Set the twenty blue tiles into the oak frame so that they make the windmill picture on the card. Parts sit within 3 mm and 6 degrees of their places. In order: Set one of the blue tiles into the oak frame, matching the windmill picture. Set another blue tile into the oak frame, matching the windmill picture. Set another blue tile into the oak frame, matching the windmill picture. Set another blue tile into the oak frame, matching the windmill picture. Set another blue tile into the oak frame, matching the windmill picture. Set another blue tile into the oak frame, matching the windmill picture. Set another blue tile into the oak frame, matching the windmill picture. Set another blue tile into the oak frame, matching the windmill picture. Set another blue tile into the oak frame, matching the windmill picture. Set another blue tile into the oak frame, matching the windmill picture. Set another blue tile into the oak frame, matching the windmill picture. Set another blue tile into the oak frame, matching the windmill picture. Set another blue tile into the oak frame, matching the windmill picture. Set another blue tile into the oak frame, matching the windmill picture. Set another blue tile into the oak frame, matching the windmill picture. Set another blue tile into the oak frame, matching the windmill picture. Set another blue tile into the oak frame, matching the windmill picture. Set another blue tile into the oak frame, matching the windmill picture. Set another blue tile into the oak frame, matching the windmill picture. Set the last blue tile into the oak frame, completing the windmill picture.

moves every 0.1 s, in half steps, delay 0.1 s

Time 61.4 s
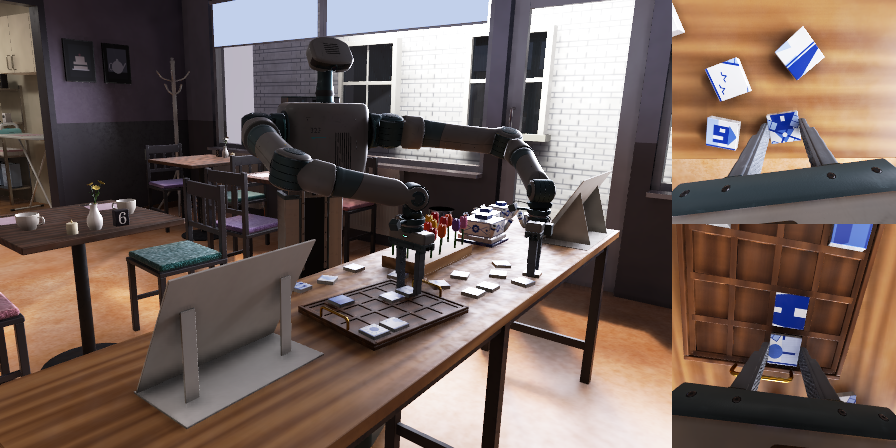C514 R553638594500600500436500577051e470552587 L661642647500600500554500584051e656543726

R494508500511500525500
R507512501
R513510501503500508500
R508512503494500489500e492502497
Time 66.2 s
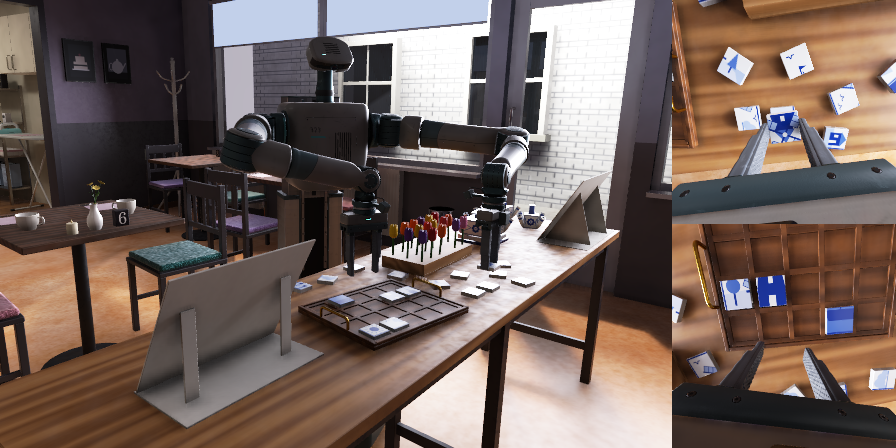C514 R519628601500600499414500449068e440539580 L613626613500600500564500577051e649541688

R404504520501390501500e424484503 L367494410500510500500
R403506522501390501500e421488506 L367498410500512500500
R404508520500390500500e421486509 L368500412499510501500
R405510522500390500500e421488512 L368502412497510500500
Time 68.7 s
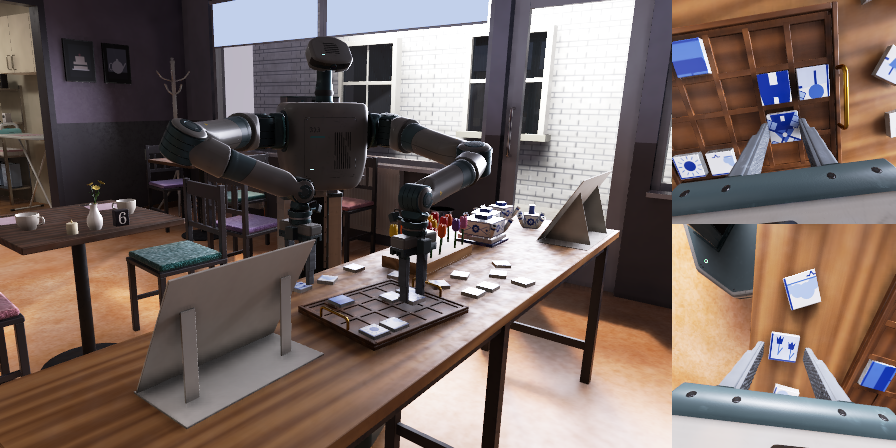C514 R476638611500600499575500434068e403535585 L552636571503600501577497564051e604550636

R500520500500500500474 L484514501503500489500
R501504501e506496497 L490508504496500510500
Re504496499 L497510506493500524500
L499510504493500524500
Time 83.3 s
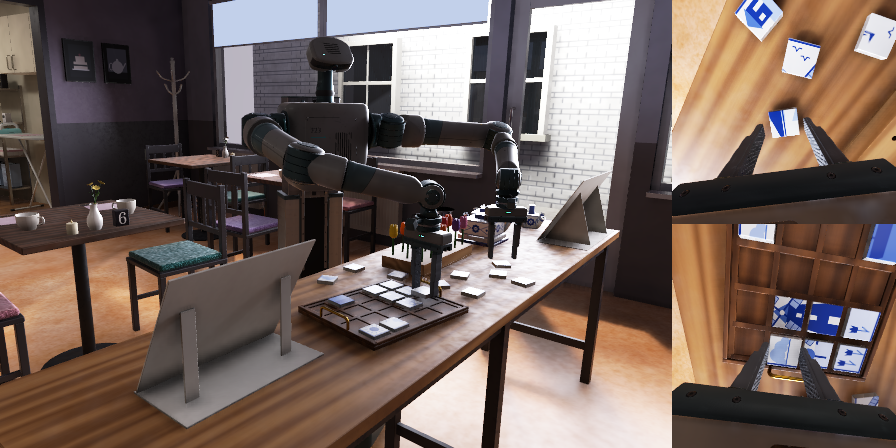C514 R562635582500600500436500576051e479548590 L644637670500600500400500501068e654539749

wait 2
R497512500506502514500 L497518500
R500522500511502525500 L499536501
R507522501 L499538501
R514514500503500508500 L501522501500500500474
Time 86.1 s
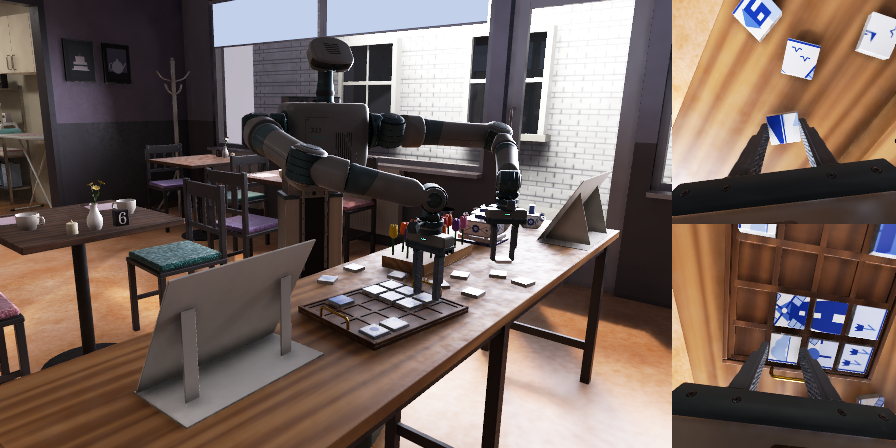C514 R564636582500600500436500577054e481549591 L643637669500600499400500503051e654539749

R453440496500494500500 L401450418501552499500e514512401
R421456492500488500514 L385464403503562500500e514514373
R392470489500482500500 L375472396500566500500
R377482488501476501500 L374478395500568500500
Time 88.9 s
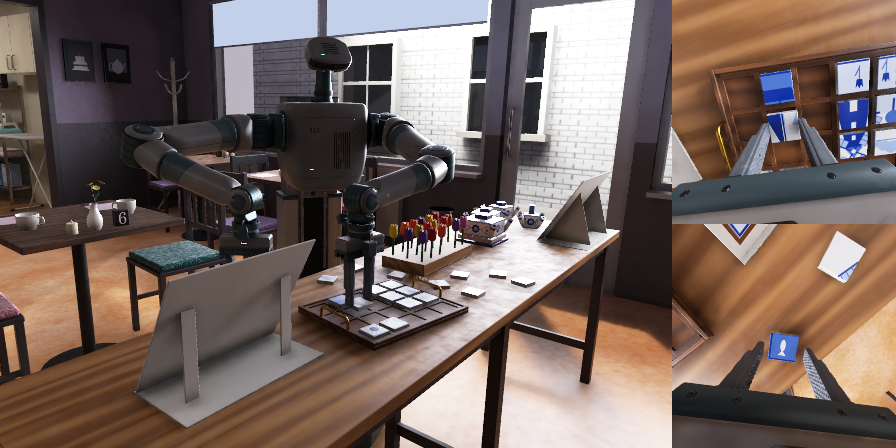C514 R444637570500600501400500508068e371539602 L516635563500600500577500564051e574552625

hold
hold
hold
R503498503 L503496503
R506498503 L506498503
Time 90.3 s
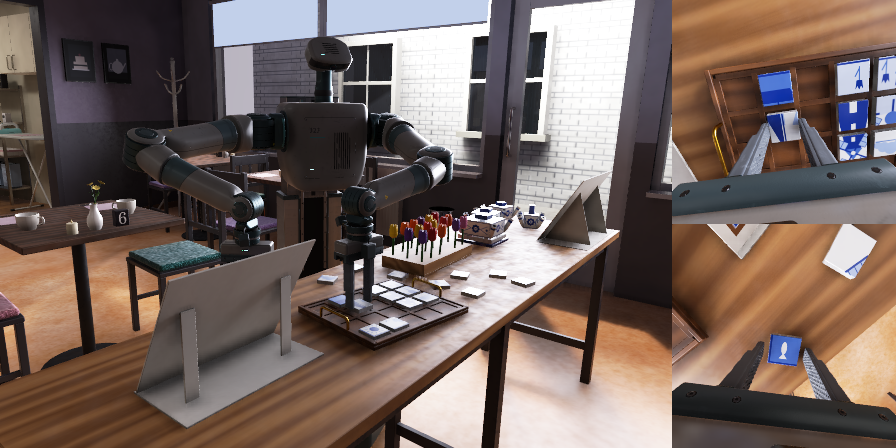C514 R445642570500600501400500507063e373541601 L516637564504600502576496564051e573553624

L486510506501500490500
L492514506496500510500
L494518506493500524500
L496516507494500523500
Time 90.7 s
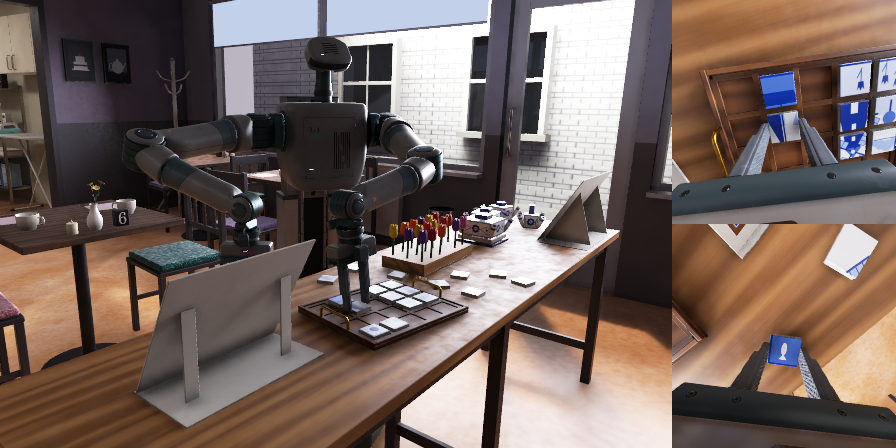C514 R445642570500600500400500507051e372542602 L515638563509600502576492564051e565553623

hold
hold
L496510507
hold
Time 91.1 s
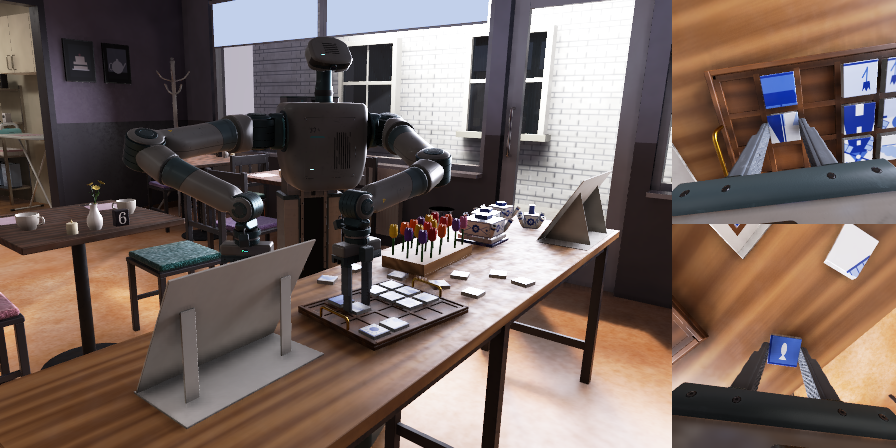C514 R445642570501600500400501507051e372542602 L515638563502600499576499564051e571554624

hold
L499498504501500504500
L501486504
L504482504
R500500503499500501500 L507482504500500500500
L506496506504500487500
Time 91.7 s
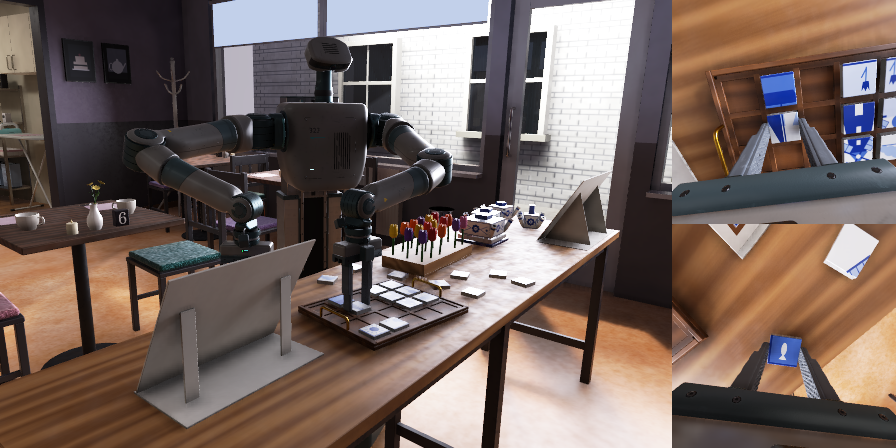C514 R445642570500600500400500507051e372542602 L515637563500600500576500564051e573554625

L503510503508500475500
L492514503
L486508503501500490500
L490510504494500509500e517504506
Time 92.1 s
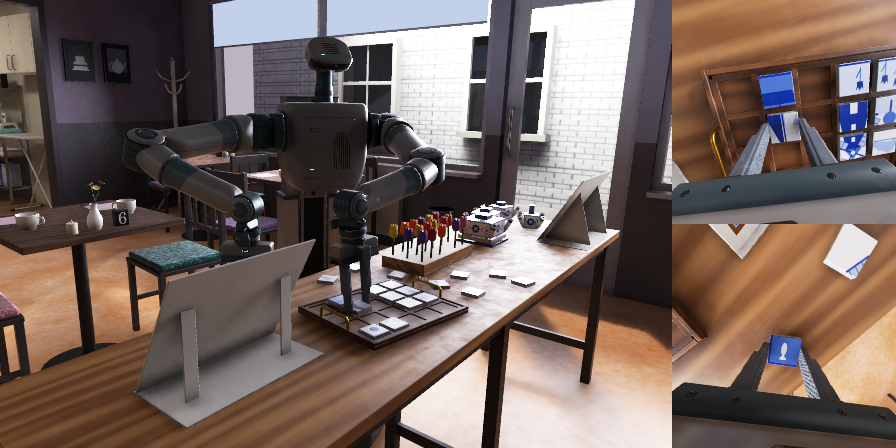C514 R445642570500600500400500507051e373542602 L515638564510599504576490564051e565553623

L494516506492500523500
R503500500 L496516507494500523500
hold
hold
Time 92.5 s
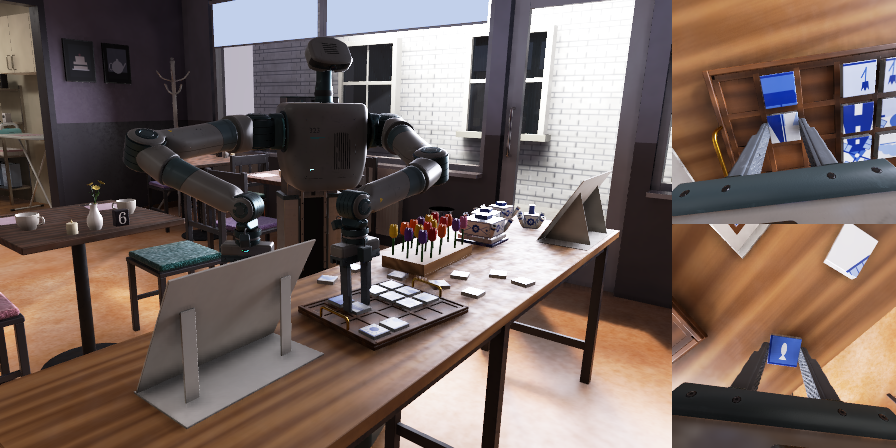C514 R445642571500600500400500507051e373542601 L515638563503600499576498564051e571554624

L496510507501500504500
hold
hold
L497498506
L501486504
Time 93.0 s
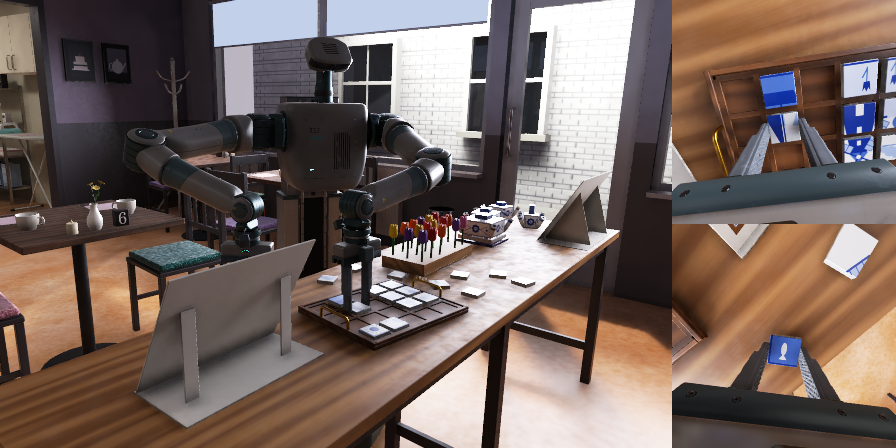C514 R445642570500600500400500507051e373542601 L515639563502600499576499564051e572554624

L504482504
L507482504501500501500
L507496504504500487500
L503510503508500475500
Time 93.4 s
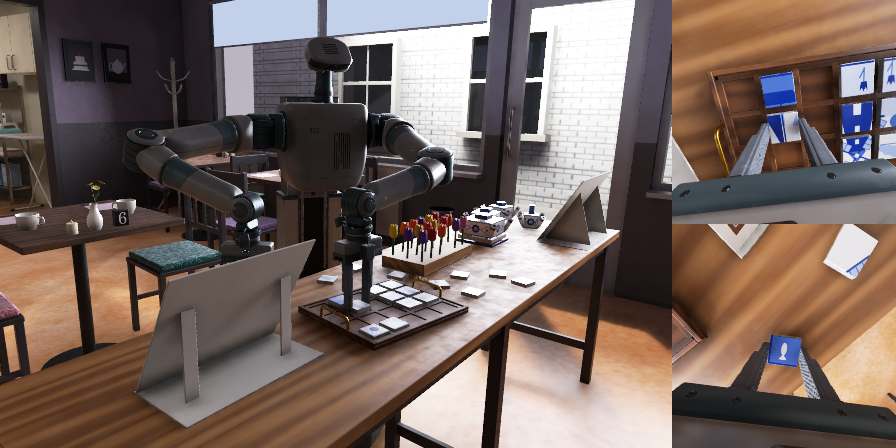C514 R445642570500600500400500507051e373542601 L516637564500600500577500564051e573553625

L492512503
L484508504501500490500
L490510504494500509500
L494516506493500524500
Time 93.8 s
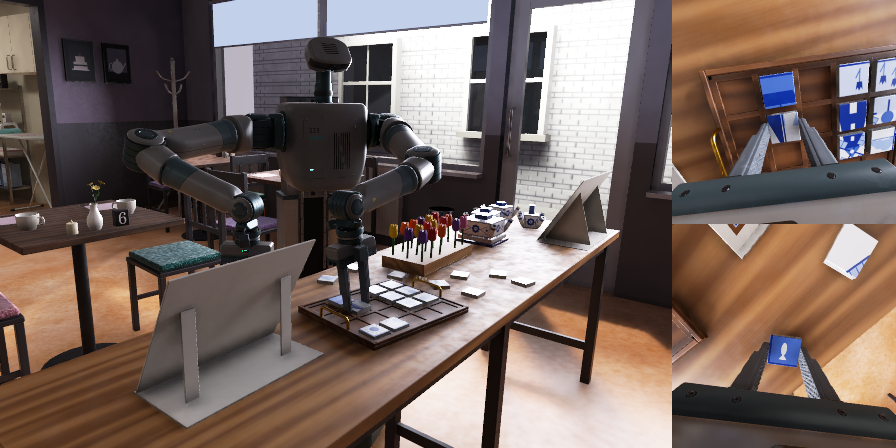C514 R445642570500600500400500507051e373542601 L515638564512599504576489564051e564552623

L496516507494500523500
L496512507497500514500
L496510507
L494510506501500504500
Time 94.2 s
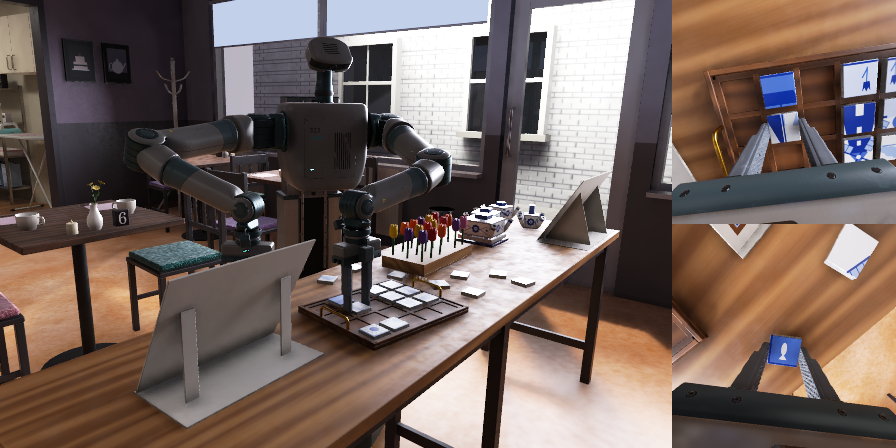C514 R445642570500600500400500507051e373542601 L515639563502600499577499564051e571554624

hold
hold
L499498504
L501486504
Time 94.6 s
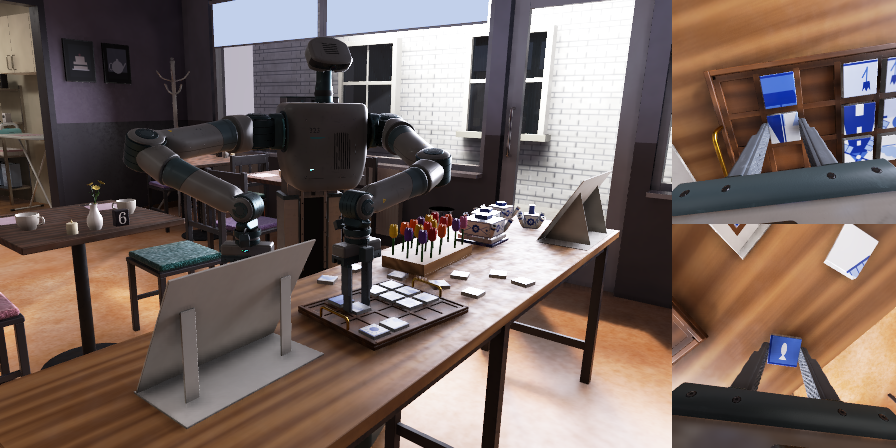C514 R445642570500600500400500507051e373542601 L515639563502600500577499564051e572554624

L504482504
L507482504501500501500
L507496504504500487500
L504508501508500475500
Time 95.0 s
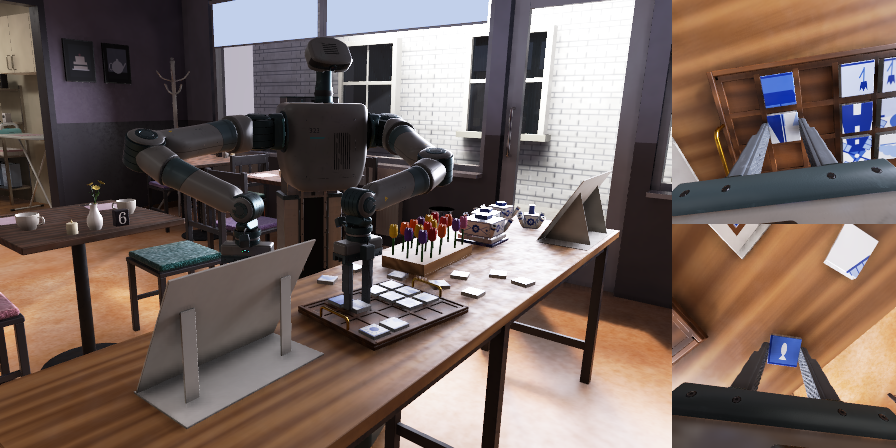C514 R445642570500600500400500507051e373542601 L516637564500600500577500564051e573554625

L492512503
L486508503501500490500
L492510506494500509500e516506504
L496514504492500523500
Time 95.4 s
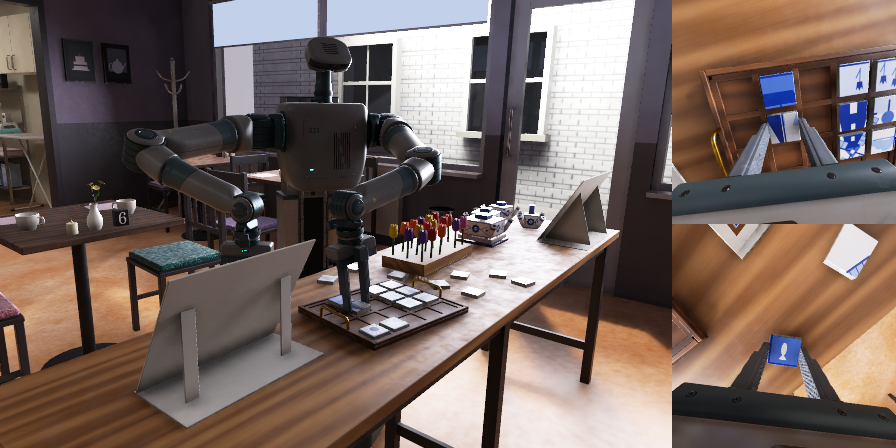C514 R445642570500600500400500507051e373542601 L515638564511599504576489564051e564553623

L497516506494500523500
L497512506497500514500
hold
hold
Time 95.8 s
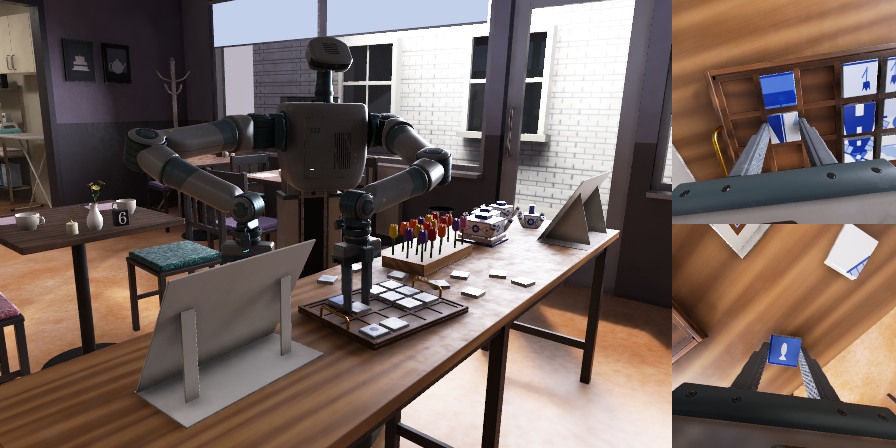C514 R445642570500600500400500507051e373542601 L515639563502600500577499564051e571554624

hold
L499498504
L501486504
L504482504
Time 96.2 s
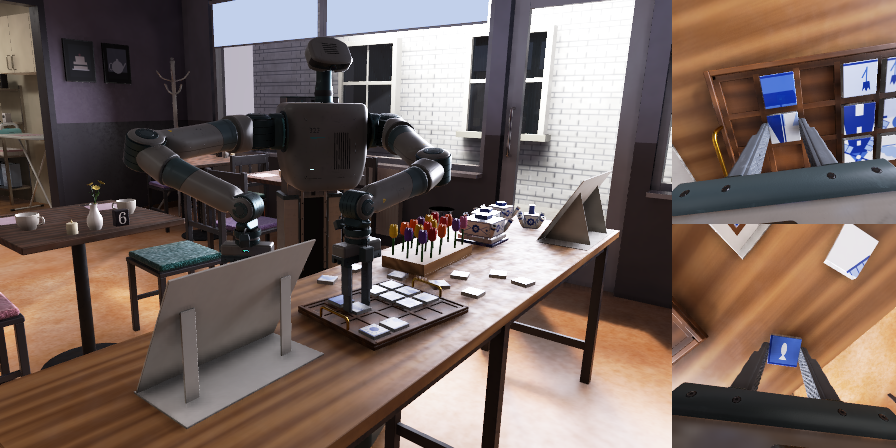C514 R445642570500600500400500507051e373542601 L515639563502600500577499564051e572554624

L507482504501500501500
L507496504504500487500
L503508503507500476500
L492512503506500477500
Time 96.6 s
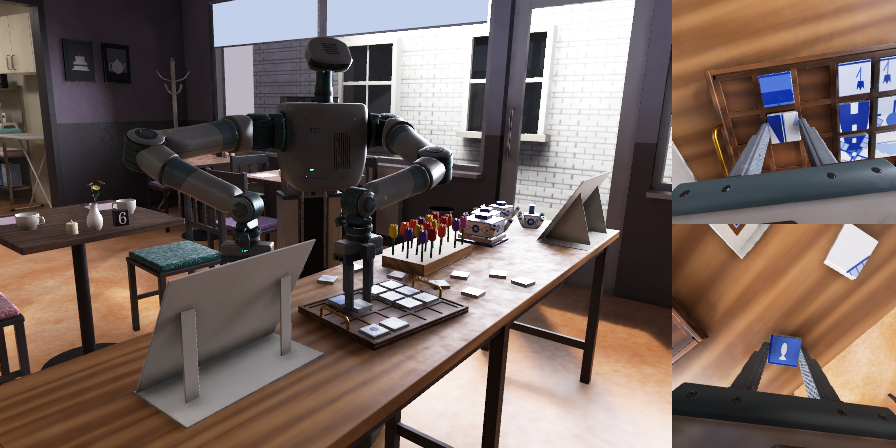C514 R445642570500600500400500507051e373542601 L516637564503600502577496564051e572553624

L484508504501500490500
L490510504496500510500
L494516506493500524500
L496516507494500523500
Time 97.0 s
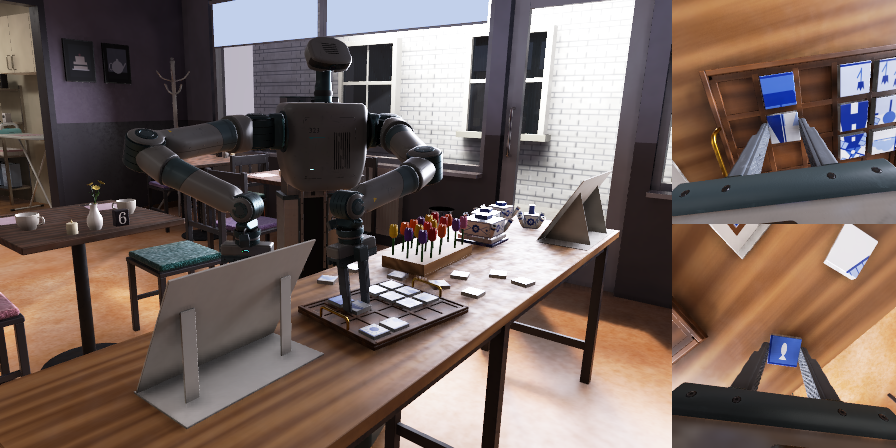C514 R445642570500600500400500507051e373542601 L515638563509600502576492564051e565553623

L496512507497500514500
hold
hold
hold
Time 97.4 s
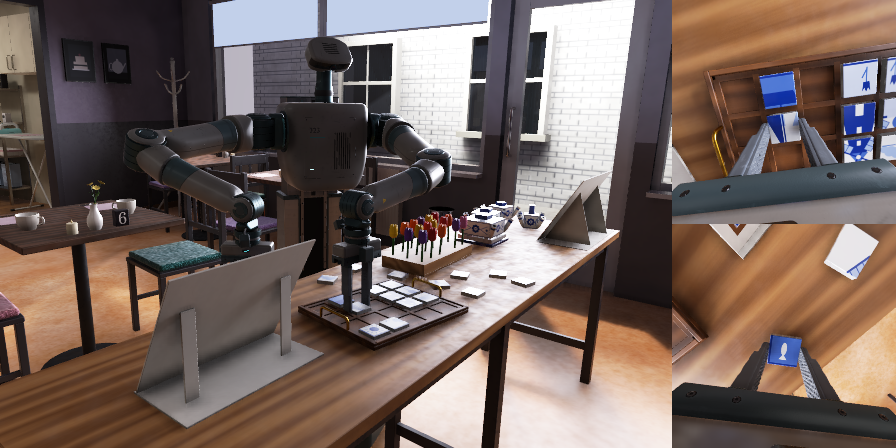C514 R445642570500600500400500507051e373542601 L515639563502600500577499564051e572554625

L496510507501500504510
hold
hold
hold
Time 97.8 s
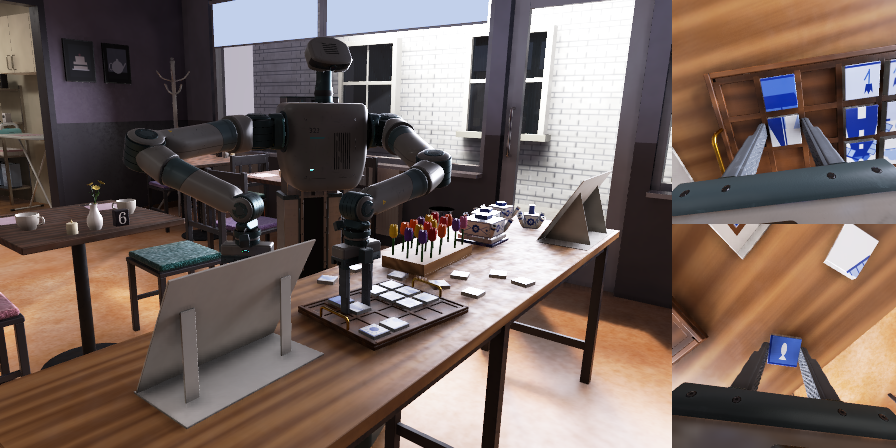C514 R445642570500600500400500507051e373542601 L514640564500600500577500564061e572555625

R500488503 L500488503
R500468503 L500466503e503476497
R510448501500486500500 L509446520500498500500
R527438498500462500500 L526436551500496500500
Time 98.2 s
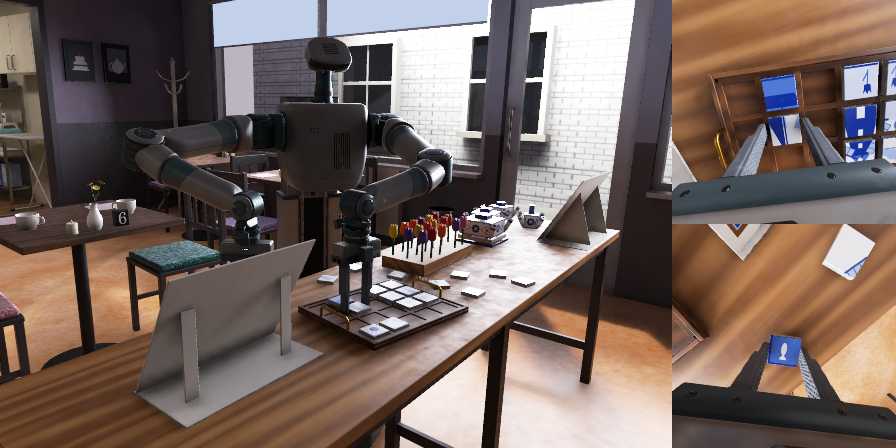C514 R445640570500600500400500507051e372541602 L514637564500600500577500564061e572555625

R549444498500430500500e534472474 L546446590500492500500
R574454494500402500500e561474459 L561462620500488500500
R588466494500382500500 L569476638500486500500
R596476491500374500500 L573488648501486501500
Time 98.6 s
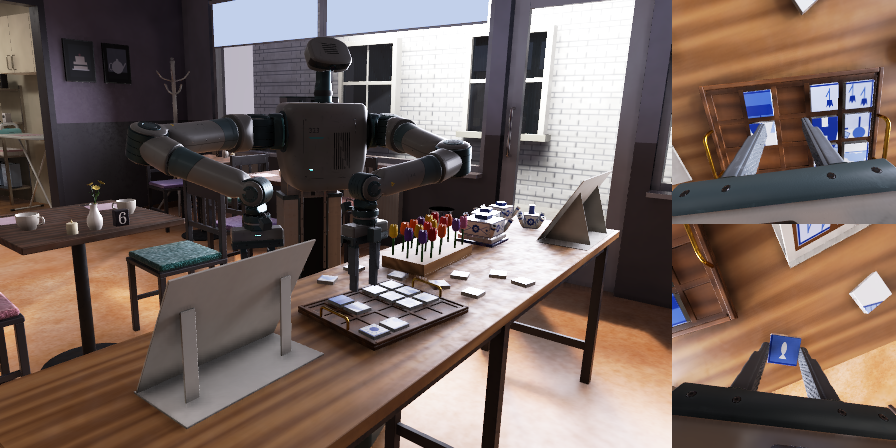C514 R453631569500600500406500466051e376537599 L522629578500600499573500568061e587548628

R598484492500370500500 L573496651503486500500
R600490492499370499500e593494454 L571502652503486500500
R599496494499370499500 L571506652503484500500
R599500494499370499500 L571512652503484500500
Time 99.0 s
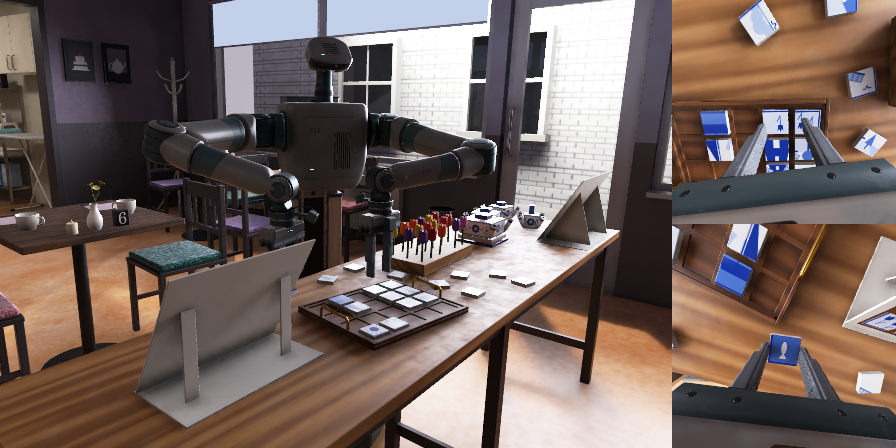C514 R470629568500600500455500411051e390535591 L534628603500600499567501574061e607548638

R598506492500370500500 L573518651503484500500
R598514492500368500500e602508468 L571526650503484500500
R583524493500380500500 L563534633503486500500
R559530497499400499500 L547540603503488500500
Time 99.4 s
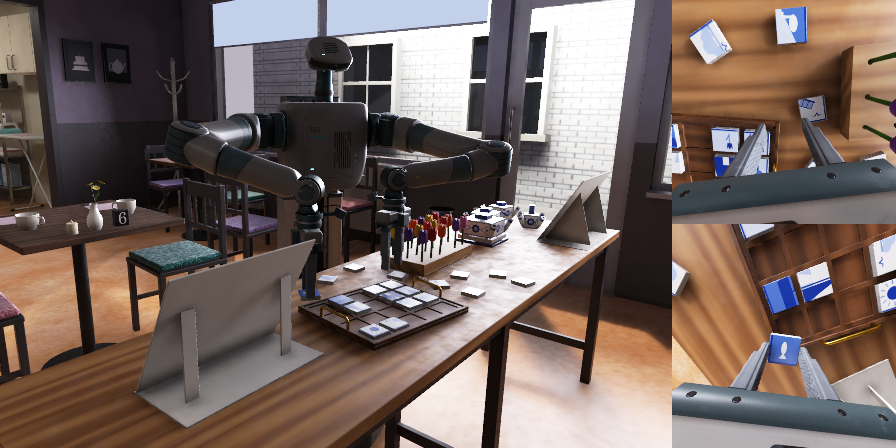C514 R486630566500600501530501405051e406535585 L546631628500600499560501580061e624550652

R533526498499432499500 L529534565
R514516500499464499500 L513522532
hold
hold
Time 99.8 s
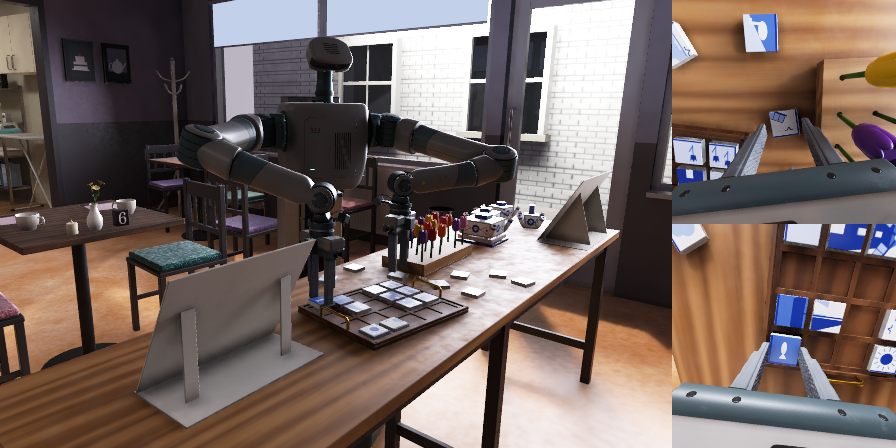C514 R492635565500600500564500423051e414538583 L551637638500600500557500582061e631555661

R499498501
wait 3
R499498501 L499500501
R496498501 L497500500
hold
R497498503500498500500
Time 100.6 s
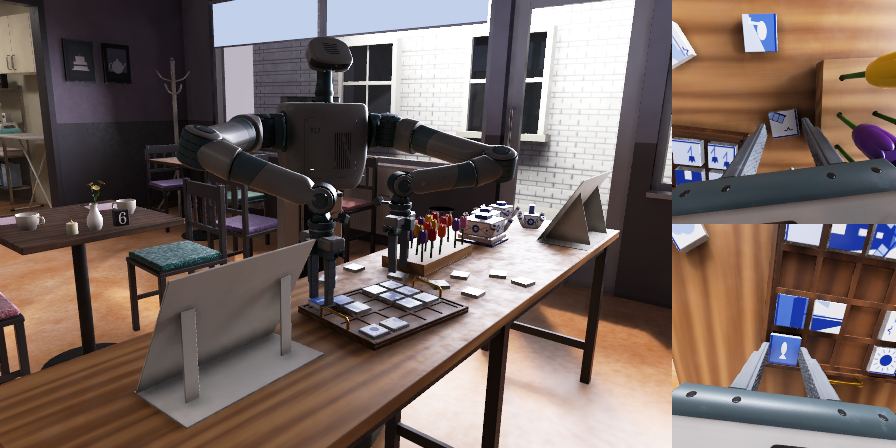C514 R492635565500600500564500423051e414538583 L551637638500600500557500582061e631555661

hold
hold
hold
R501508499506500514500 L503520503e499506501
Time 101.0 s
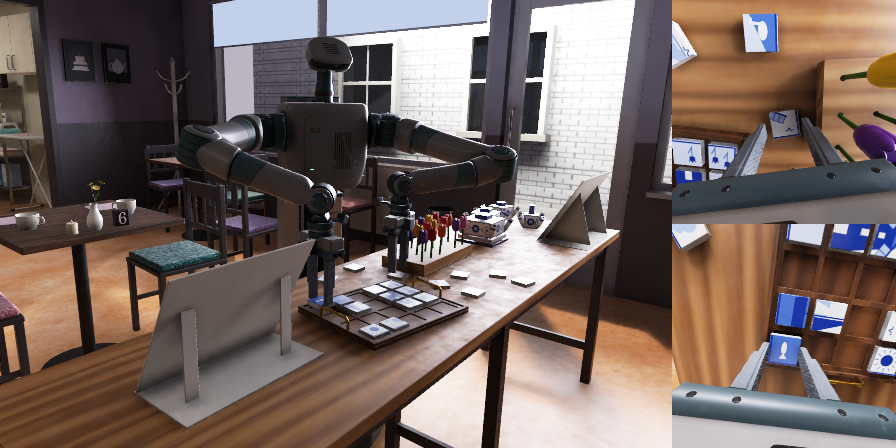C514 R492635565500600500564500424051e414538583 L551637638500600500557500582061e631555661

R503516497511500525500 L504538501
R511518497 L506538503
R516512499504500510500 L504522501500498500481
R510510501493500490500 L500504503
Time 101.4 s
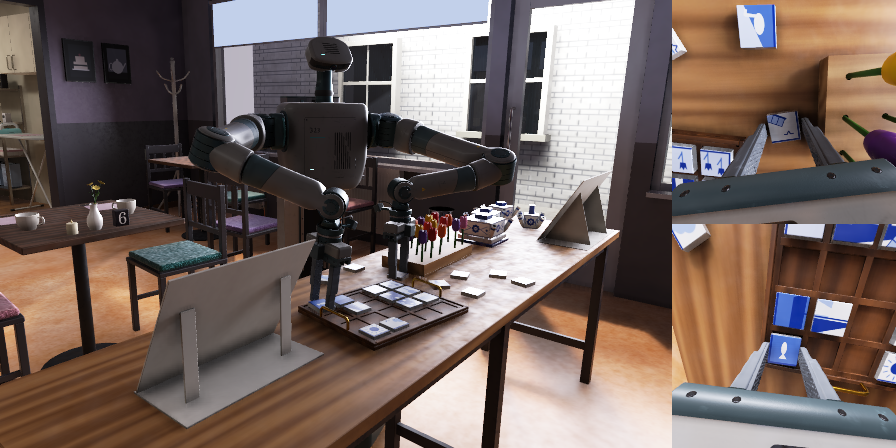C514 R493637565489599505564511424051e422539581 L552642638500600500557500582061e631557662

R501514504489500477500
R501514504489500477500
R501512504497500486500
hold
